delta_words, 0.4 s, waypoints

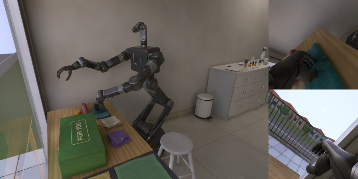R -621 385 1330, -42 87 -27, -73 -50 -46, 50, tips 15 14 125, 21 79 125, 4 79 125, -13 79 122, -28 82 110. L -318 697 1311, -2 100 -1, 44 0 -90, 21, tips 16 -33 122, 21 -68 125, 4 -69 124, -13 -66 122, -28 -68 109. Base. Camera 1419, -1 35 94, 100 1 0

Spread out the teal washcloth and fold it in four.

R right 0 close 1t500500500i500499500r500500500l500499500 L right 2 down 4 near 2 tipaway 0 close 21t501480493i499515496m500509498r500504500l500504500
